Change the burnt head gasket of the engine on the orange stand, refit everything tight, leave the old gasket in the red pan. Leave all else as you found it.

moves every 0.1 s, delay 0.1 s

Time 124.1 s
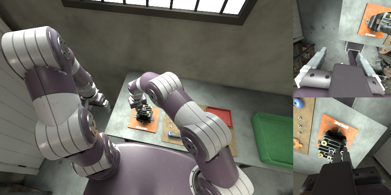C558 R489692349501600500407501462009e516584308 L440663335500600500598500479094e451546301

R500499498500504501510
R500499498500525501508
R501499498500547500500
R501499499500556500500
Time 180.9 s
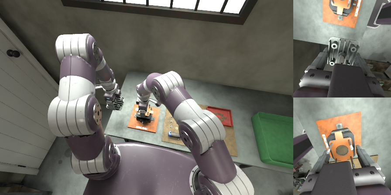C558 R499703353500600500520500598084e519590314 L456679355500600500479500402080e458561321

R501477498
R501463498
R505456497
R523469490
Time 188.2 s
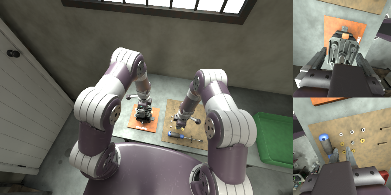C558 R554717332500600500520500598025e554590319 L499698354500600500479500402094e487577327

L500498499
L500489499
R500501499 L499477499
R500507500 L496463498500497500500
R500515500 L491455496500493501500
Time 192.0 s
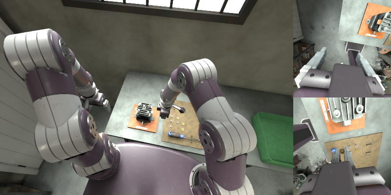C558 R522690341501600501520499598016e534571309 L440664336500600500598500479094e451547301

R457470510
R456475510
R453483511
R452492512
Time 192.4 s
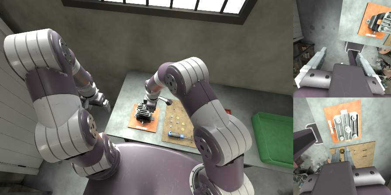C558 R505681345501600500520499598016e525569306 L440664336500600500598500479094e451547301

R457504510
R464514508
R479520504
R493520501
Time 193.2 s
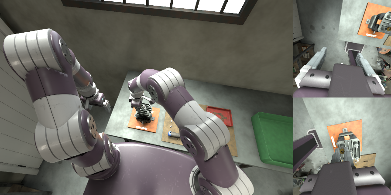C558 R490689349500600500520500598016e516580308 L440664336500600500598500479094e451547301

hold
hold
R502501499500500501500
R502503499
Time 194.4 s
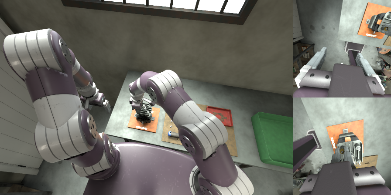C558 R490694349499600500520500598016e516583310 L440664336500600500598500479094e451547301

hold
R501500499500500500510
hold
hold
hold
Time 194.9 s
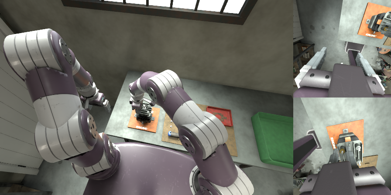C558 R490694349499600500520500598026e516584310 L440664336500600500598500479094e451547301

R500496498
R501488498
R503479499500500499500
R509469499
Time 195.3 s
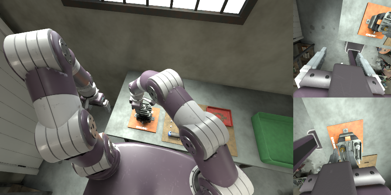C558 R490689349500600500520500598026e516580308 L440664336500600500598500479094e452547301

R518466499
R534478500
R547495501
R552506502
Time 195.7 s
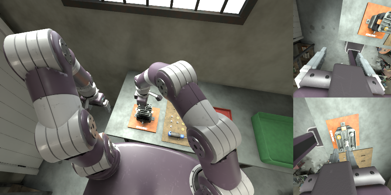C558 R503681350500600500520500598026e525571308 L440664336500600500598500479094e452547301

R551513502
R548520501
R545525501
R544528501
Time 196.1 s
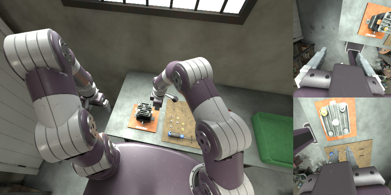C558 R523689351500600500520500598026e535573312 L440664336500600500598500479094e451547301

R545529501
R545529501
R545529501
R544529501
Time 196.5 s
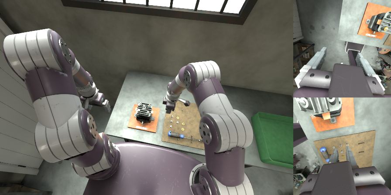C558 R542702351500600499520501598026e546582318 L440664336500600500598500479094e451547301

R542530501
R537533501
R528536501
R515532500
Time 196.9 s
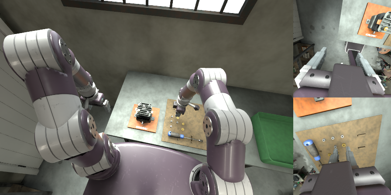C558 R557716352500600499520501598026e556594322 L440664336500600500598500479094e451547301

R506525500
R501513499
hold
R500499499500501500500
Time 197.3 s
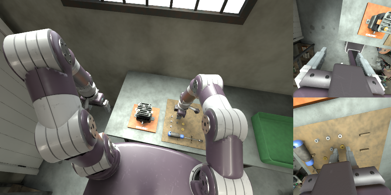C558 R558723352500600500520500598026e557601323 L440664335500600500598500479094e451547301

hold
hold
R501508500
R502516500501500500500
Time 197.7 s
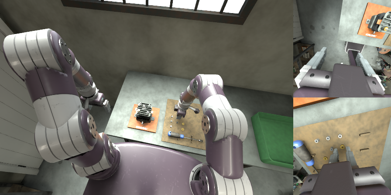C558 R558724352500600499521501598026e557602324 L440664336500600500598500479094e451547301

R502518499
R501514499
R500507500
hold
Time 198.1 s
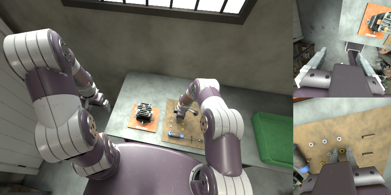C558 R558730352500600500521500598026e558608324 L440664335500600500598500479094e451547301

R500499499
hold
R500499499500500500474
hold
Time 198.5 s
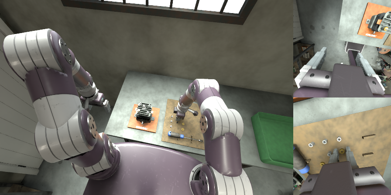C558 R558730352500600500521500598020e558608324 L440664335500600500598500479094e451547301

hold
hold
R501498499
R501489499
R500478499
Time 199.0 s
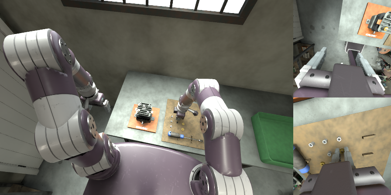C558 R559728352500600500521500598016e558606324 L440664335500600500598500479094e451547301

R495466499
R488458499
R476458501
R465464503
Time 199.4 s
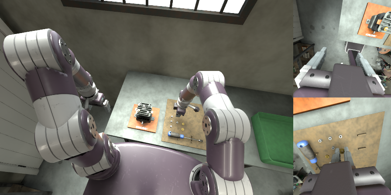C558 R553712353500600501521499598016e553591322 L439664335500600500598500479094e451547301

R460467505
R459467504
R459467504
R460467504
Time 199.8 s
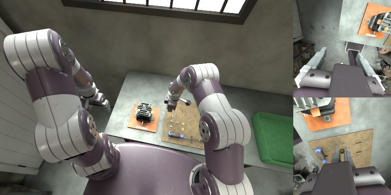C558 R536698355501600501521499598016e543581317 L440664336500600500598500479094e451547301

R460467504
R459467504
R457471504
R454474505500499501500
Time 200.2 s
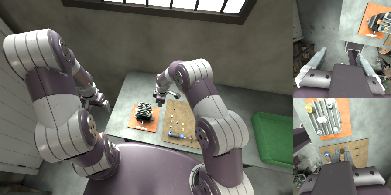C558 R518685358501600500521499598016e533575313 L440664336500600500598500479094e451547301

R451483506
R451492506
R456504505
R463514504
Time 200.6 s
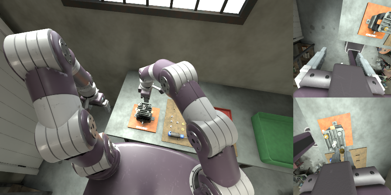C558 R498681360501600500520500598016e523579312 L440664336500600500598500479094e451547301

R479520502
R493521500
R500513499
hold
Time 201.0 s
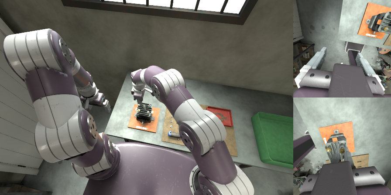C558 R492689361500600500520500598016e519587314 L440664335500600500598500479094e452547301

R501499499500500500500
hold
hold
hold
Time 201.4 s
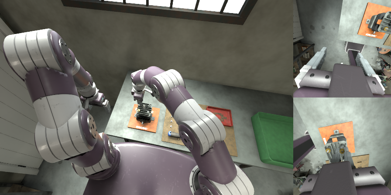C558 R492689361500600500520500598016e519587314 L440664336500600500598500479094e451547301

R501500499
R501501499
R501503499
R501504499
R501505498
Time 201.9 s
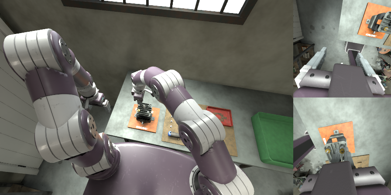C558 R492691361500600500520500598016e519588314 L440664336500600500598500479094e451547301

R500505499
R500505499
R501504499
R501504499
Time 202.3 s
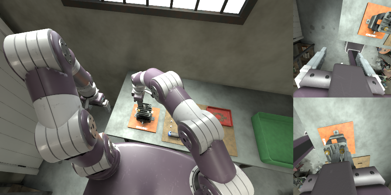C558 R492693361500600500520500598016e518590315 L440664336500600500598500479094e451547301

hold
hold
R501500499500500500510
hold
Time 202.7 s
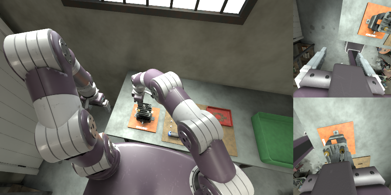C558 R492694361500600500520500598019e518591315 L440664336500600500598500479094e451547301

hold
R501491498
R501480498
R507471496
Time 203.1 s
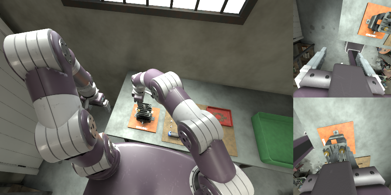C558 R492692361500600500520500598026e519588314 L440664335500600500598500479094e451547301

R517466494
R531474490
R546489487
R553504485
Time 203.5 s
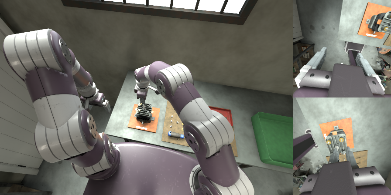C558 R505681358500600500520500598026e527575311 L440664336500600500598500479094e452547301

R553512485
R551519485
R549524485
R548526485
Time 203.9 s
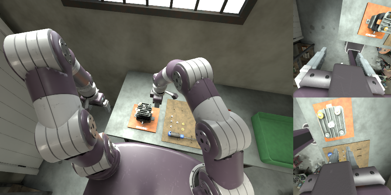C558 R526688352499600500520500598026e537573312 L440664336500600500598500479094e451547301

R548527486
R548527486e527512512 Le500500499
R548528486
R548527486
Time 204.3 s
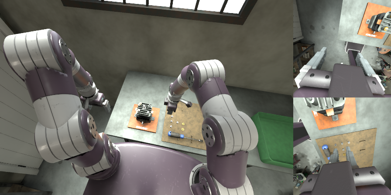C558 R543699347499600500520500598026e549579317 L440664336500600500598500479094e451547301

R547528486
R543531487
R538535489
R525534493
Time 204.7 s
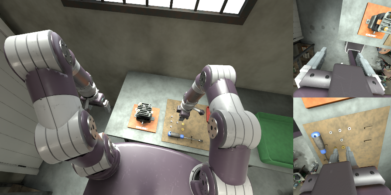C558 R562712342499600500520501598026e562589320 L440664336500600500598500479094e451547301

R511530496
R503519499
hold
R500500499
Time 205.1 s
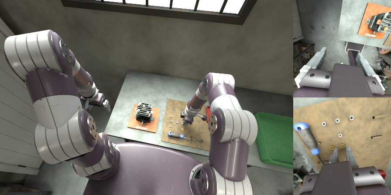C558 R567723340500600500520500598026e564597321 L440664335500600500598500479094e451547301

hold
R500500499
R500506500
R499514500
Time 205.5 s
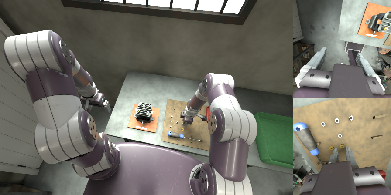C558 R567723340500600500520500598026e564599322 L440664336500600500598500479094e451547301

R499516500
R499515499
R500510499501500500500
hold
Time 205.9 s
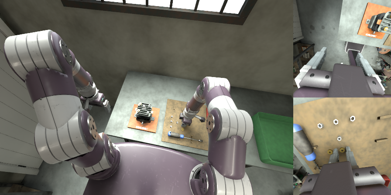C558 R566730340500600500520500598026e564605322 L440664336500600500598500479094e451547301

hold
R500499499500500500474
hold
hold
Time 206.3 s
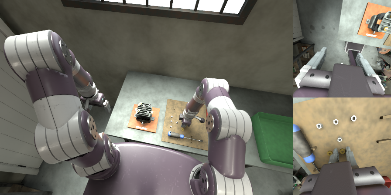C558 R566731340500600500520500598016e564605323 L440664336500600500598500479094e451547301

hold
hold
R500492499
R500482499
R496469499
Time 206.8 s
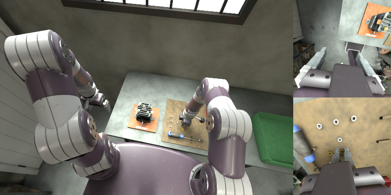C558 R566728340500600500520500598016e564601322 L440664335500600500598500479094e451547301

R491459500
R479458501
R467463501
R460467502
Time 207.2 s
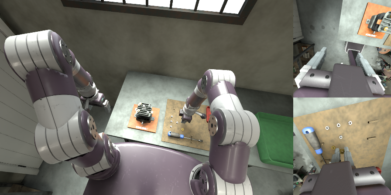C558 R558710341501600501520499598016e557586319 L440664336500600500598500479094e451547301

R458468503
R457468503
R458468502
R457469502
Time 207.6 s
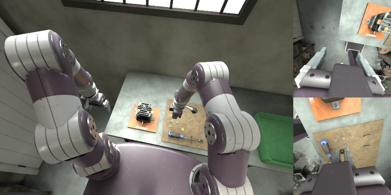C558 R542699343501600501520499598016e544575314 L440664336500600500598500479094e451547301

R456470502
R454476503
R451482504
R449490503
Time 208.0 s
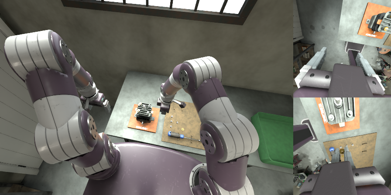C558 R523687345501600500520499598016e533570309 L440664336500600500598500479094e451547301

R450496503
R463504503
R480512501
R493512500
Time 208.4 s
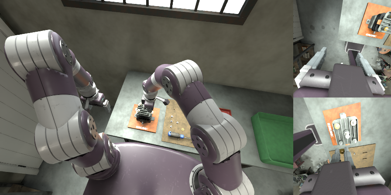C558 R505687346501600500520500598016e524574308 L440664336500600500598500479094e452547301

R499505499
hold
hold
hold
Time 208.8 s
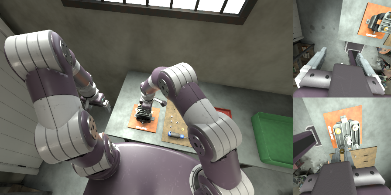C558 R504690346500600500520500598016e524575309 L440664336500600500598500479094e451547301

R501500498
R502501498
R502502498
R501504499
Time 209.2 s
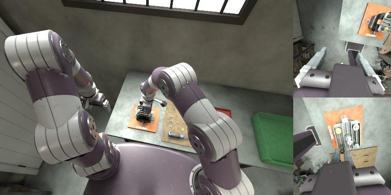C558 R504690346500600500520500598016e524576309 L440664336500600500598500479094e451547301

R501505499
R501505499
R501504499
R501504499
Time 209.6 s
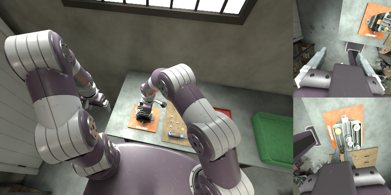C558 R504693346500600500520500598016e523578310 L440664336500600500598500479094e451547301

R501505498
hold
R501501499
hold
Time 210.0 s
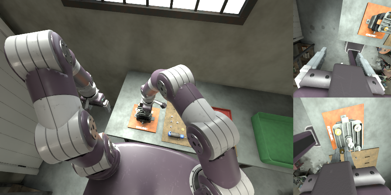C558 R504694346500600500520500598016e523579310 L440664336500600500598500479094e451547301

hold
R501500499500500500510
R501500499500500500509
hold
hold
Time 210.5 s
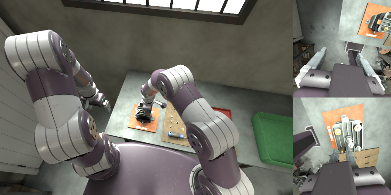C558 R504695346500600500520500598025e523579310 L440664336500600500598500479094e451547301

R500495499
R500486498
R506481497
R520482494
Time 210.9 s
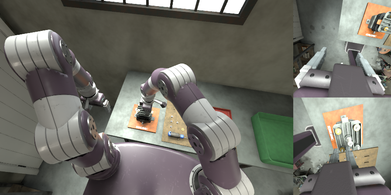C558 R505690345500600500520500598025e524575309 L440664336500600500598500479094e452547301

R534487490
R544495488
R548504487
R549512487
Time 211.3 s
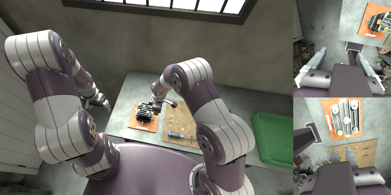C558 R522688341500600500520500598025e534569308 L440664336500600500598500479094e451547301

R546518488500500500500
R544523488
R543526488
R544527488
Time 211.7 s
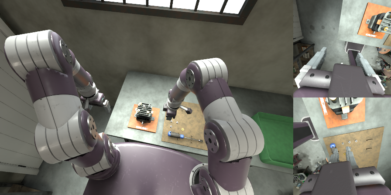C558 R541697337499600500520500598025e545574312 L440664336500600500598500479094e451547301

R543527488
R543528488
R540529489
R533534491
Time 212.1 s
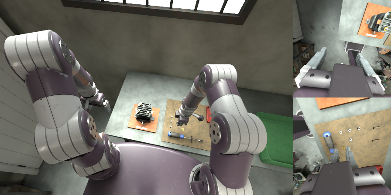C558 R558709332499600500520501598025e558583316 L440664336500600500598500479094e451547301

R524535494
R512530496
R504521497
R501510498
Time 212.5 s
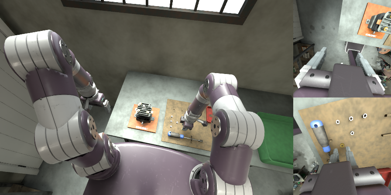C558 R564722330499600500520501598025e563595318 L439664336500600500598500479094e451547301

hold
hold
R500500499
R500503500
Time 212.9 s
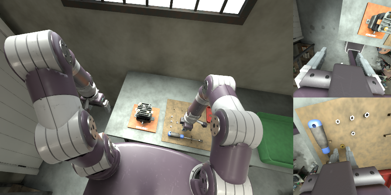C558 R564723330499600500520500598025e563596318 L440664336500600500598500479094e451547301

R499511500e499510508 Le500500499
R499516500e499516511
R500517500500500499500e500517508
R500512499
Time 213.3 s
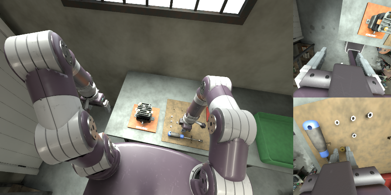C558 R564729331500600500520500598025e563601322 L440664336500600500598500479094e451547301

R500505499
R500501499
hold
hold
